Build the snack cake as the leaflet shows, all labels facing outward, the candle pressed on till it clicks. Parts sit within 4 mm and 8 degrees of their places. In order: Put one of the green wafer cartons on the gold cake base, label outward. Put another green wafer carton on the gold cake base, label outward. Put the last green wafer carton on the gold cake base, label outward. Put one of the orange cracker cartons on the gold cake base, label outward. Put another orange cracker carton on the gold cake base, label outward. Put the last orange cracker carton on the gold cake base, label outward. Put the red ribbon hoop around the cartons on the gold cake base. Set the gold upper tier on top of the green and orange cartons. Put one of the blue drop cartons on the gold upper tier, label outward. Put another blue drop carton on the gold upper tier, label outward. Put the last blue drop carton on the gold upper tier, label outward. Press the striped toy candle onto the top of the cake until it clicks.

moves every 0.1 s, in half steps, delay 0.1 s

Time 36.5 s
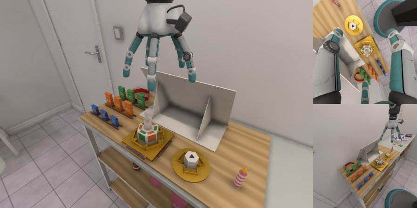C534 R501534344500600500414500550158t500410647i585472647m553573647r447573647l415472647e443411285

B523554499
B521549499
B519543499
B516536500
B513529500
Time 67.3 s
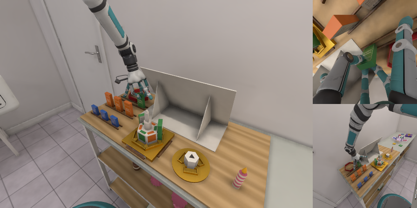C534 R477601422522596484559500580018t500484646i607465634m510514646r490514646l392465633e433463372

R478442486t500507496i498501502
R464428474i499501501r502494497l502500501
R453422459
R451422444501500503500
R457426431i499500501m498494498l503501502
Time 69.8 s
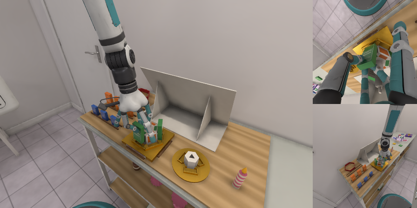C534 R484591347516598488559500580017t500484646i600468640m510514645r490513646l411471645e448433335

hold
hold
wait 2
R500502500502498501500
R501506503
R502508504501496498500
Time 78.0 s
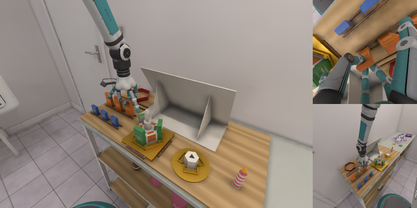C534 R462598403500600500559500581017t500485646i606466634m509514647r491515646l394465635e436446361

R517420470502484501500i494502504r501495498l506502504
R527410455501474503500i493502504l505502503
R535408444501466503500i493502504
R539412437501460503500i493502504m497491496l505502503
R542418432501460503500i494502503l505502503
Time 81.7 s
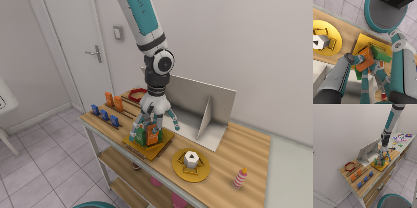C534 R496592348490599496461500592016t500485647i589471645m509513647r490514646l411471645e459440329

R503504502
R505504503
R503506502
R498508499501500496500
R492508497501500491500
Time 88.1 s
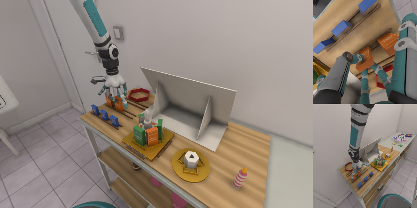C534 R445601415499600500559500581022t500483647i611464631m511515647r488516647l387464629e426449369

Rt500502499m499498499r501498499
Rt500505497i501500499m497496497r502496497l501500501
Rt500508495i498501502m496494496r503494496l504501504
Rt500510494i495502505m495493495r504493495l506502505
Ri493502506m496493496r504493496l507502506
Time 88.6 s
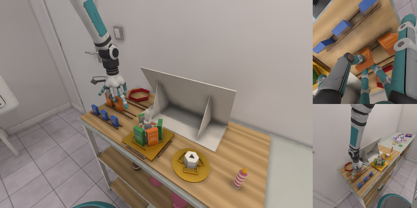C534 R445601415499600500559500581018t500484647i610464632m510514647r490514647l389464631e426450369

Ri493502506l506502505
Ri494502504l506502505
R499492497i496501503l506502505
R499482497i496501502m497492497l504501503
R502466497500502500500i496501503r503493497
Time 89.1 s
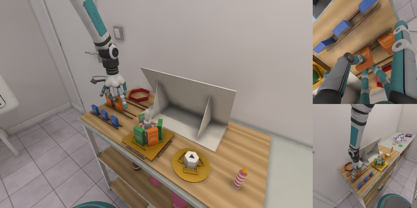C534 R445600415500600500559500581016t500485646i601467639m509514646r491514646l399467639e426449368

R503446495500504500500
R505428492500518500500
R509416487498538499500i501500499m497492496
R512416482498552499500
R514424478498560499500
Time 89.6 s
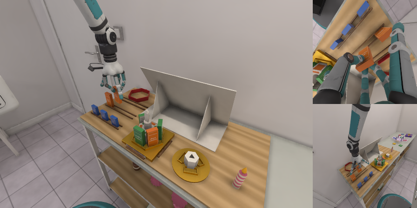C534 R446582413500600500574500567016t500485646i597469642m509513647r491514647l400467640e424438361

R516432475498564499500
R520436470498564499500
R522438467497564501500
R524440463497564501500
R526444460497564501500m498492496r502493497
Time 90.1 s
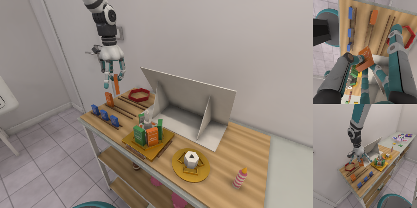C534 R451566407500600498598500518016t500485646i595469643m509513647r491514647l400467640e422426348

R530446458498564499500
R532450454497566501500
R535456451497566501500
R537462450497564501500
R539466449499564502500
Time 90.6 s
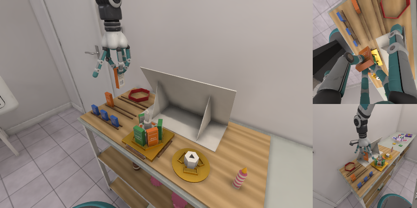C534 R460551394498600497587500451016t500484646i595469643m509513647r491513647l400467640e421418336

R542472446499564502500
R545478446497564501500r501493497
R548488445497564501500
R551498448499564502500
R554506451499564502500
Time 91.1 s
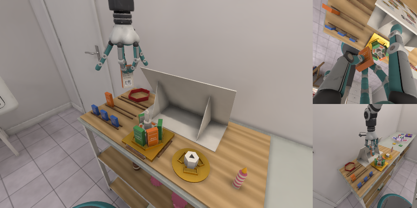C534 R473546380495600498542500409016t500484647i595469643m509513647r490513647l400467640e423415327

R555516457499564502500
R555526464500564500500
R556534472500564500500m499491496r501493497
R552542479499564502500
R549548487499564502500
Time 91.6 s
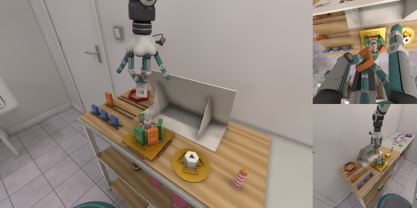C534 R488553371492600501481500402016t500484647i595469643m510513647r490513647l400467640e433418326

R547558495500558500500
R545570501501548498500
R536574504500532500500
R519568503500514500500
R507562500
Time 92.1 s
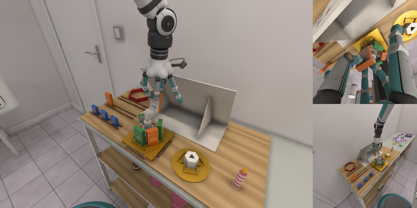C534 R500571371492600504441499419016t500484647i595469643m510512647r490513647l400467640e448430331

R497558498
R494556498
R492554497
R494554498t500510495m495494496r505494496
R497546501
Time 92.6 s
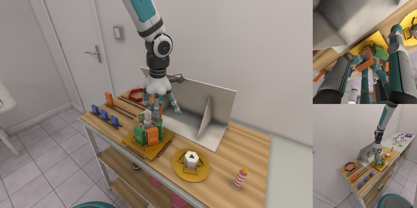C534 R499587370495600506441502420016t500484647i595469643m510512647r490513647l400467640e455438335

R500520500
hold
Rr502493496
R499496497m497492496
hold
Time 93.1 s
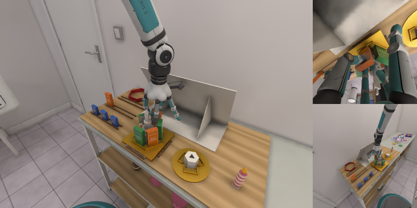C534 R499591370493600505441499419016t500485646i595469643m508513647r492513646l400467640e458443337

R499500497
R496502495497500501500
R494504494
R495504497497500501500m498492496
R496504495
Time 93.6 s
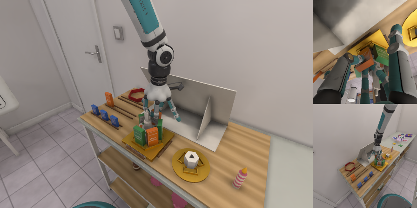C534 R499592370492600503441498419016t500484647i595469643m508513647r492513646l400467640e458444338

R502506494m499491496r501493497
R504506493
R504506493
R501506496499502497500
R494508498497500493500
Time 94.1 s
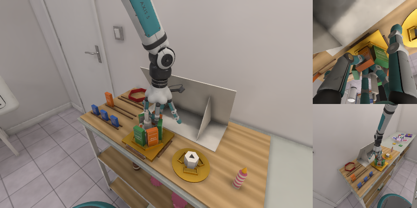C534 R500594369492600502441497419016t500484647i595469643m509513647r491513646l400467640e459445338

R489508502497500491500
R488508504496500488500
R489506502498500489500
hold
hold
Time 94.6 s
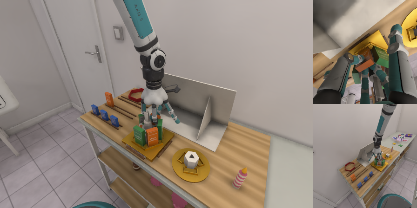C534 R498597370501600500440501420016t500484647i595469643m509513647r491513646l400467640e457445340

Rm499491496r500493498
hold
hold
hold
R496498499
hold
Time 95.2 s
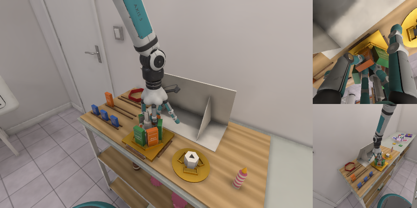C534 R498597369501600500440501420016t500484647i595469643m509513647r491513646l400467640e457445341

hold
hold
R499494497t500505497i503499498m500496498r500496498
R499492497t500501500i501500500m500499500r500499500
R498494499t500499500m500501500r500501500
R498496499m501501500r499501500
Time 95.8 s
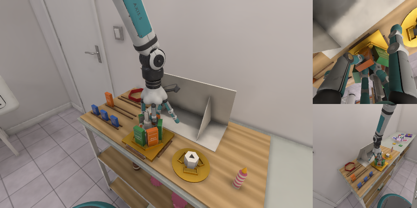C534 R498596370501600500440501420017t500483647i595469644m509513647r491513647l400467640e456444340

Rt500500499
Rt500499500m501501500r499501500l499500499
Rt500496500i504498497m504504500r496504500l497499498
R498496499t500492499i510496493m505506500r495506500l492498494
R498486499t500490499i513496491m506508500r493508500l493498494
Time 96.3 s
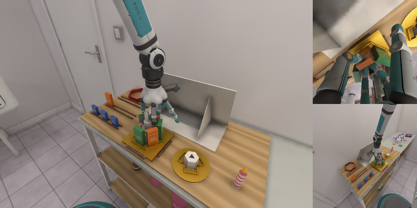C534 R497596370501600500440501420022t500480647i596469643m511515647r490515647l401468640e456444340

R498470496504500498500t500491500i512496491m506508500r494508500
R496444492510500492500t500495500i507498494l494498494
R492418487515500488500i505498495r498503500l493497494
R488398490510498492500i503499497m501501500l494498495
R482390495504490498500
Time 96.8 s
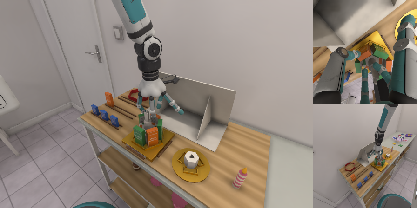C534 R497584369506600507441509420045t500469646i609465633m518525647r482525647l391464632e450434335

R463406502500470500500
R441430506499448502500i504499496
R431456510496436502500
R431474514496430502500
R431488517496430502500i502499498
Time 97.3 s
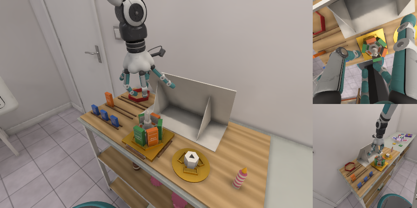C534 R485562370504599509472510405046t500469646i610464632m518525647r482525647l388463629e433418326

R434498521499430502500
R436504525499430502500
R436510528497430501500i504499496
R439516531497430501500
R441520535500430500500
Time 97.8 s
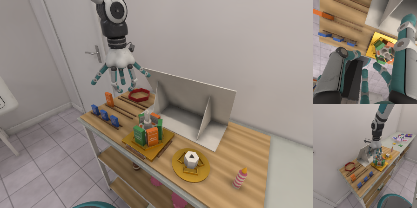C534 R466562376498600507539507408046t500469646i610464632m518525647r482525647l388463629e426417329

R448522540500430500500
R451524542498430499500
R454526544498430499500
R458528546500430500500
R461528551501430498500
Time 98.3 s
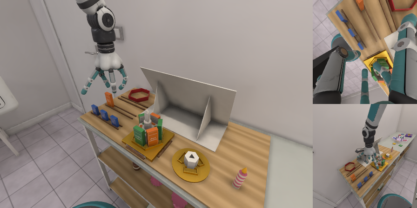C534 R451569388496600502588505453046t500469646i611464631m518525647r482525647l388463629e424421340

R465528553501430498500
R469530554501430498500
R472530553501430498500
R472528553501430498500
R473528556502430497500
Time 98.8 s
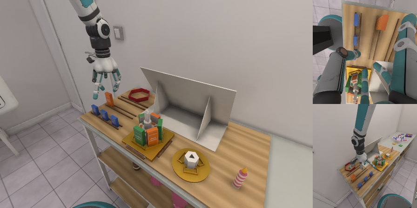C534 R441577403497600499598503519046t500469646i611464631m518525647r482525647l388463629e421429353

R473528559502430497500
R472528558503432499500
R468530560503444499500
R464530558503458499500
R470522542503476499500
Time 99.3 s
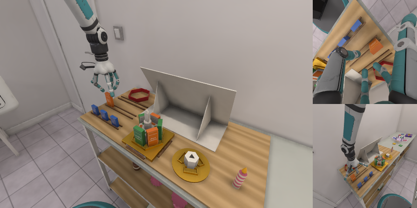C534 R433586420500600499568501574046t500469646i611464631m518525647r482525647l388463629e417439365

R479512525
R490504508
R498500499500500500500
hold
hold
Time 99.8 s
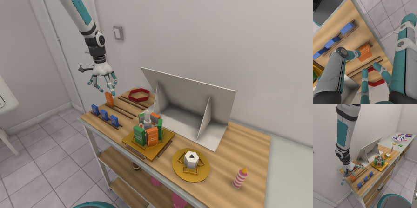C534 R428590427500600500559500581046t500469646i611464631m518525647r482525647l388463629e414444369

hold
hold
hold
R502498497
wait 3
R501508498t500503500i502499498m498497500r502497500
R501520498t500505500m497496500r503496500
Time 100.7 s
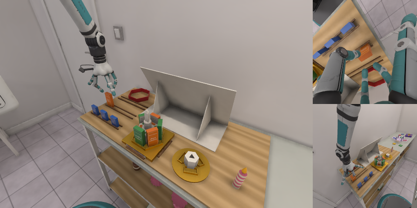C534 R428590427500600500559500581046t500469646i611464631m518525647r482525647l388463629e414444369

R501534498m497496500r503496500
R501542498t500505500m497496500r503496500
R501538496t500505500m497496500r503496500
R502524497t500505500m497496500r503496500
R501510498t500505500m497496500r503496500
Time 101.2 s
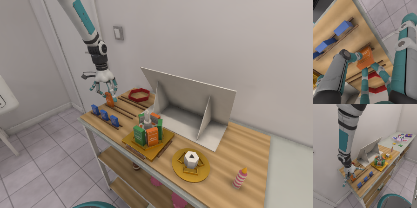C534 R428600427500600500559500581031t500477646i611464631m514519647r486519647l388463629e415451373

Rt500505500m497495500r503496500
Rt500505500m497495500r503496500
Rt500505500m496495500r503495500
Rt500499500m499499500r503495500
Rt500503498m498497498r502497498
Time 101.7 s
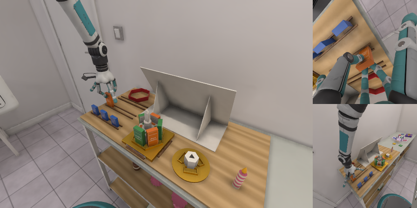C534 R428601427500600500559500581019t500483647i611464631m510514648r490514648l388463629e415452374

Rt500507496i499500500m497495496r503496496l503501503
Rt500511494i496501504m496493495r503495495l506502505
R499488497t500510495i494502505m497494496l506502505
R501474496i494502505m497494497l506502505
R507454490500502500500i495502504r502494498l506502505
